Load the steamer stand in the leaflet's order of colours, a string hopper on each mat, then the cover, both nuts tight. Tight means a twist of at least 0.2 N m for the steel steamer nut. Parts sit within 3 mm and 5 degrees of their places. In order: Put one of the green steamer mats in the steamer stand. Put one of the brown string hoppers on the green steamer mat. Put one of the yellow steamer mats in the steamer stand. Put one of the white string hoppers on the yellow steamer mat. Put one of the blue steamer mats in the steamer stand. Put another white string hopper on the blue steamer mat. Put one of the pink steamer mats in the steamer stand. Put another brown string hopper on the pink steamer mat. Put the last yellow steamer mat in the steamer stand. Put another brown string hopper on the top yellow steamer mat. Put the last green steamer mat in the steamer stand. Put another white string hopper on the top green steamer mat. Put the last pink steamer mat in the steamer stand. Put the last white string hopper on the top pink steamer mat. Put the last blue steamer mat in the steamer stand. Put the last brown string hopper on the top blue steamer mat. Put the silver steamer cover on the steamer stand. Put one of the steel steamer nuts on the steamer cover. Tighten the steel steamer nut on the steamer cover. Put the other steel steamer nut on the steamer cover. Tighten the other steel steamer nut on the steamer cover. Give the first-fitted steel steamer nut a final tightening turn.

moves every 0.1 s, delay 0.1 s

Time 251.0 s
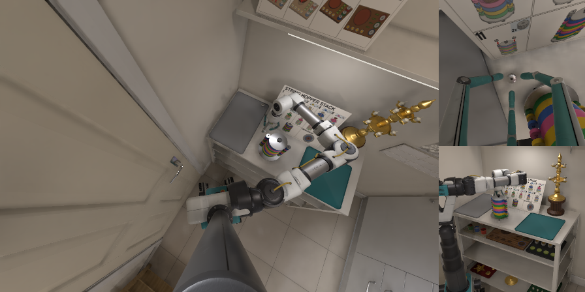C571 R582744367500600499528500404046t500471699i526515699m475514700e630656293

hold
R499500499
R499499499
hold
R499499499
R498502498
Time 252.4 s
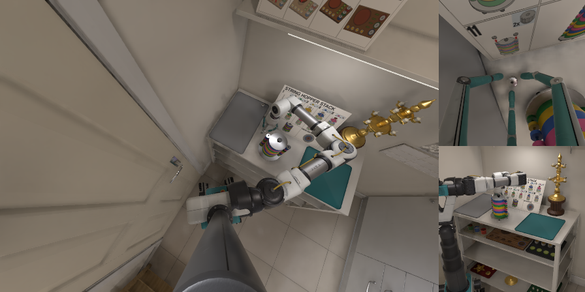C571 R582750367500600500528500404046t500471699i526515699m475514700e629658294

hold
hold
Rt500505500i495497500m505497500
Rt500511500i490494500m510494500
Rt500511500i490494500m510494500
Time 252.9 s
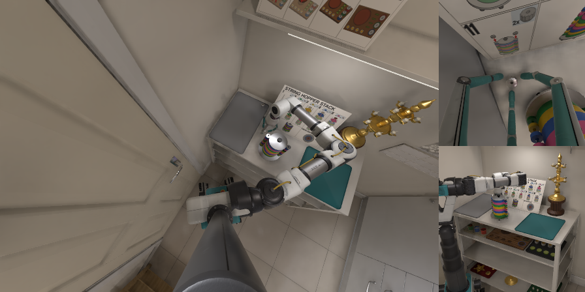C571 R582750367500600500528500404046t500471699i526515699m475514700e629658294

Rt500504499i495497498m506497498
Rt500501500i499499500m502499500
Rt500504499i495497499m505497499
Rt500511497i487493496m512493496
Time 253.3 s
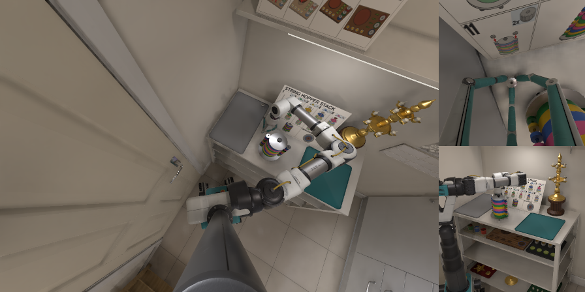C571 R582750367500600500528500404025t500481699i516509699m485509699e629658294

Rt500517494i480488492m520489492
Ri480488492m520488492
Rm519488492
Ri481487492m518487492
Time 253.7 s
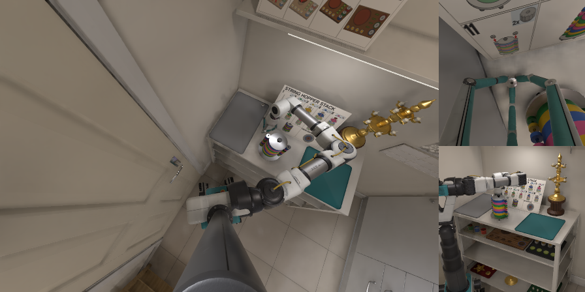C571 R582750367500600500528500404020t500483698i514509699m487509699e629658294

hold
hold
R499490499
R499479498
R498462495500498500500
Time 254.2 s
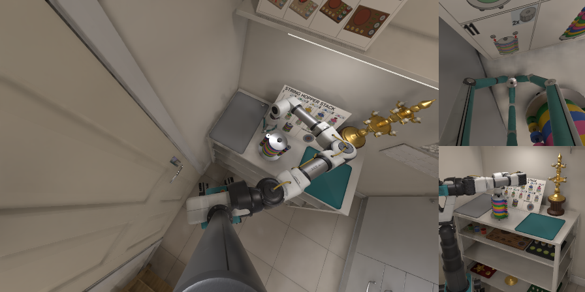C571 R582750367500600500528500404020t500483698i514509699m487508699e629658294

R496448491500496500500
R494437485500492499500
R493432479500488499500
R492430475500486499500
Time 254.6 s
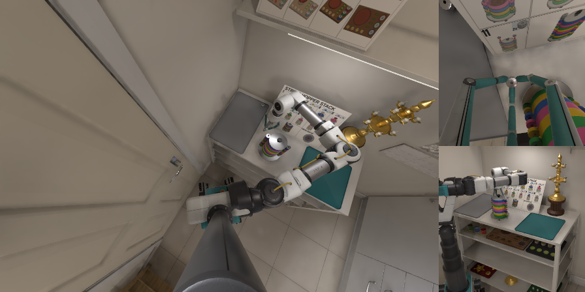C571 R581736365500600500532500405020t500483698i514509699m487508699e631655291

R491429473499485500500
R490430470499483500500
R489433468499482500500
R488442463499479500500i481486491m517486492
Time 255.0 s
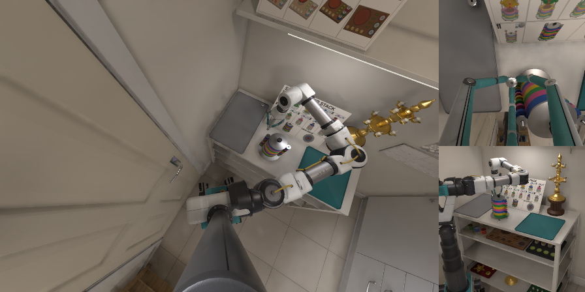C571 R579713357500600501547501412020t500483698i514509699m487508699e633651287

R487454460500478500500
R487472460499477500500
R488488463499479499500i482486492m518488492
R491502472499484500500
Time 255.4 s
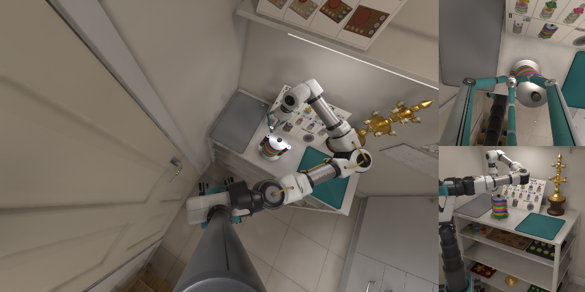C571 R575698345500600501567501425020t500483698i514508698m486507699e634649283

R493509481499486500500
R496509490500473500500
R498505495500456500500
R498501498500442500500
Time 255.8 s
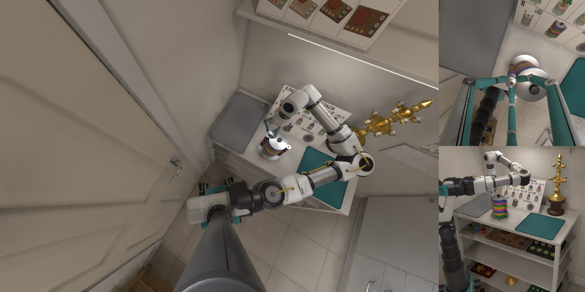C571 R573699338500600500581500441020t500483698i514508698m486507699e635650280

R499499498500436500500
R499499499500434500500
R499499499500433500500
R499499499500432500500
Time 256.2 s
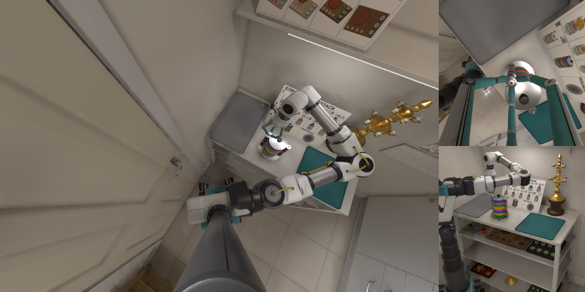C571 R573700338500600500600500504020t500483698i514508698m486508699e636650280

R499499499500432500500
R499499498500432500500t500515496i483485492m517487493
R499498499500432500500
R498498499500432500500
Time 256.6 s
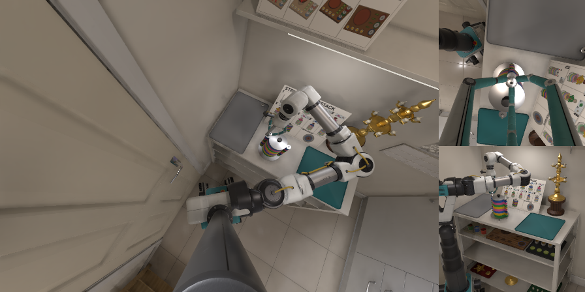C571 R573700338500600500570500571020t500483698i514508698m486507699e636650280

R498498499500432500500e501498496
R498499499500432500500
R499498499500436500500
R499499498500454500500
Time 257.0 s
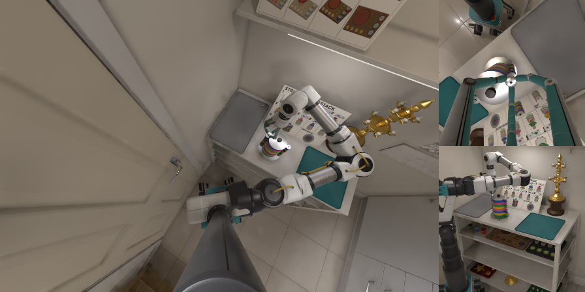C571 R573700338500600500501500600020t500482699i515506698m487507699e635650280

R499499499500474500500i482488492m515487493
hold
hold
R499498498
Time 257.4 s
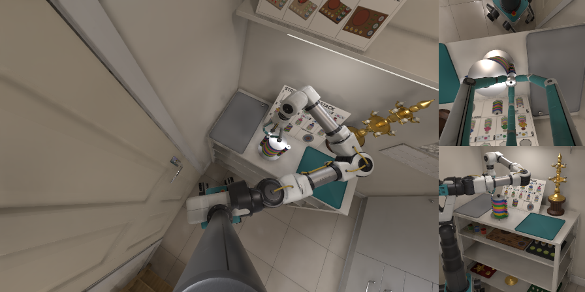C571 R573701338499600500462500593020t500481699i514507698m487506699e635651280

hold
R499499499
R498501500
R498503500
R498504500
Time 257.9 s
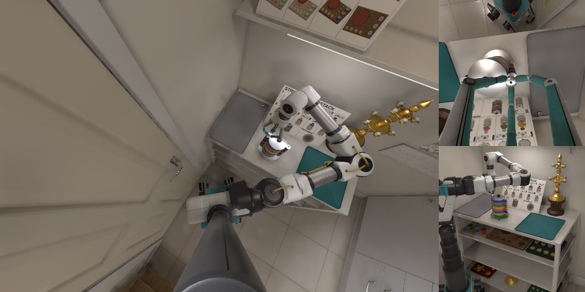C571 R573701338499600500461500592020t500481699i514507698m486506699e635651280

R499505499
R499505499i483487492
R499505499
R499505499
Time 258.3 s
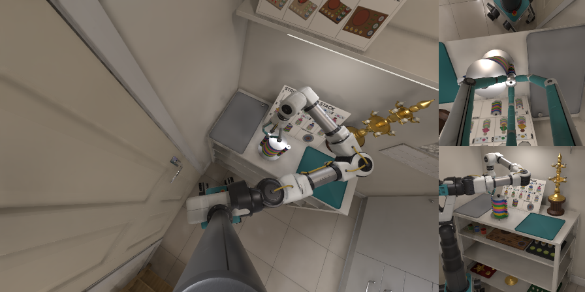C571 R573703338500600500461500592020t500481699i514507698m486506699e635651280

R499505498
R499505498
R499504498
hold
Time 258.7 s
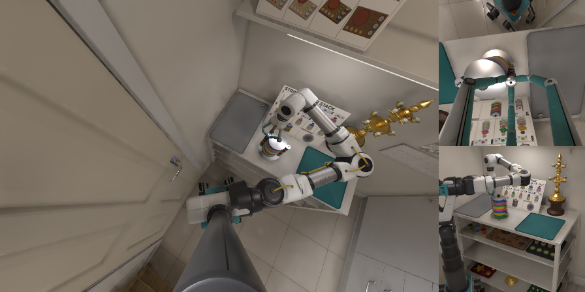C571 R573705339499600500461500592020t500482699i514507698m486506699e636651279

R499498498
hold
Rt500517494i484486493m515487493
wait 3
R498498498
R498498497500503500500t500515495i485486493m513488494
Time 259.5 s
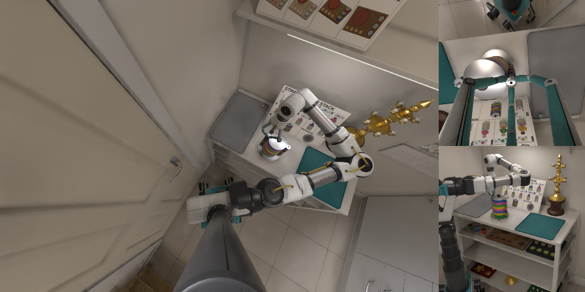C571 R573705338500600500461500592020t500482699i514507698m486506699e636651279

R498498497500522500500
R499498497500544500500i486487494m513488495
R499498497500561500500t500514496m512488495
R498498497500569500500
